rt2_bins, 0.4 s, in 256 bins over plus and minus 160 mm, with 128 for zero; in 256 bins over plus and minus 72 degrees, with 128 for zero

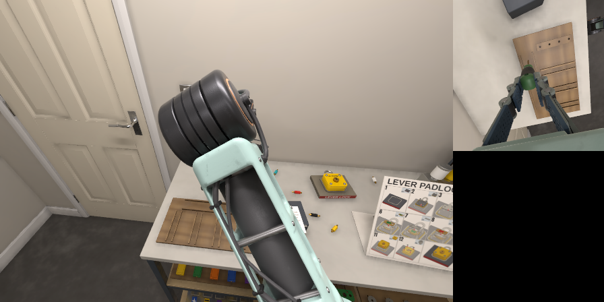R 532 175 213, 0 1 -100, -100 -1 0, 24. Base. Camera 4 146 773, 77 10 -63, 13 -99 0

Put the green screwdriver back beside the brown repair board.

0 128 136 126 127 128 127 255 128 128 128
